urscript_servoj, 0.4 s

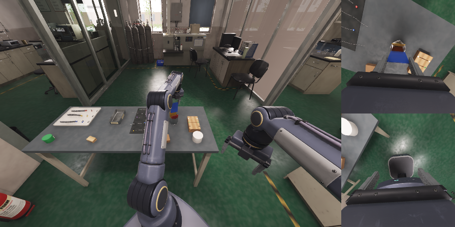R joints -55 28 -15 88 -8 79 43, 376 30 290, 0 0 -100, 0 -100 0, 110. L joints 23 43 -10 41 -14 81 35, 559 548 208, 5 10 -99, 90 -44 0, 59. Torso joints 520. Camera 33 62 722, 53 54 -65, 71 -71 0
servoj([-0.9551, 0.4884, -0.2564, 1.5276, -0.1459, 1.3739, 0.7577]) # right
rq_move(0) # right
servoj([0.3949, 0.7567, -0.1752, 0.7101, -0.2490, 1.4106, 0.6032]) # left
rq_move(118) # left
set_torso([0.520])

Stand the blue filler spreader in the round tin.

servoj([-0.9552, 0.4892, -0.2564, 1.5266, -0.1459, 1.3744, 0.7579]) # right
servoj([0.4118, 0.7907, -0.1823, 0.7759, -0.2493, 1.3127, 0.6212]) # left
rq_move(141) # left
